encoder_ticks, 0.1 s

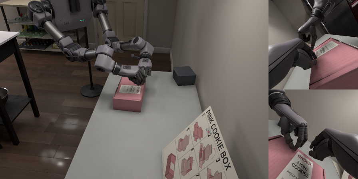R joints 51 -10 61 38 -62 -46, 752 -23 923, 33 37 -87, 58 65 50, 6, tips 15 36 124, 21 58 125, 5 57 125, -11 40 66, -27 37 60. L joints 41 -11 73 38 -66 -47, 709 24 890, 33 -38 -86, -55 67 -50, 0, tips 16 -42 123, 21 -58 125, 5 -57 125, -11 -40 66, -27 -38 60. Torso joints 438. Base. Camera 1407 -693 1506, -60 57 -56, 68 73 2
2628,1932,2746,2483,1342,1530,6,15,36,124,21,58,125,5,57,125,-11,40,66,-27,37,60,2516,1925,2883,2486,1302,1515,0,16,-42,123,21,-58,125,5,-57,125,-11,-40,66,-27,-38,60,438,0,0,2048

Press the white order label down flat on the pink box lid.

2625,1932,2751,2483,1341,1531,7,15,36,124,21,58,125,5,57,126,-11,39,66,-27,37,60,2514,1924,2877,2485,1305,1512,11,14,-31,126,21,-58,125,5,-58,125,-11,-40,66,-27,-38,60,438,0,0,2048
